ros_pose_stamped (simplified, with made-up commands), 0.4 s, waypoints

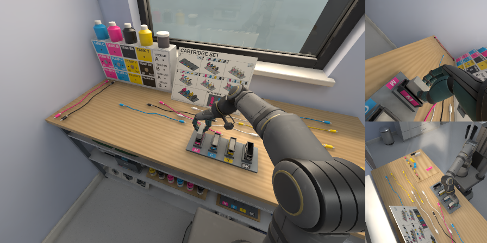R 418 257 92, 1 0 -100, 0 100 0, 13, tips 13 27 104, 20 53 105, 6 53 105. Base. Camera 15 188 552, 65 25 -72, 36 -93 0
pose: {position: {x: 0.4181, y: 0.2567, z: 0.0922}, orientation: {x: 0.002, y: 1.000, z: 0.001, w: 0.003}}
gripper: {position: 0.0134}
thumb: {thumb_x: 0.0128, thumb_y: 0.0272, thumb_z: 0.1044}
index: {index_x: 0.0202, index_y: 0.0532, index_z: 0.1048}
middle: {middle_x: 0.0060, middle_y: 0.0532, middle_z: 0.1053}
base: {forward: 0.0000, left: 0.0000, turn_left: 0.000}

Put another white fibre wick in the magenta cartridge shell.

pose: {position: {x: 0.4180, y: 0.2559, z: 0.0804}, orientation: {x: 0.002, y: 1.000, z: 0.003, w: 0.007}}
gripper: {position: 0.0000}
thumb: {thumb_x: 0.0146, thumb_y: 0.0449, thumb_z: 0.0981}
index: {index_x: 0.0190, index_y: 0.0457, index_z: 0.1023}
middle: {middle_x: 0.0048, middle_y: 0.0446, middle_z: 0.1017}
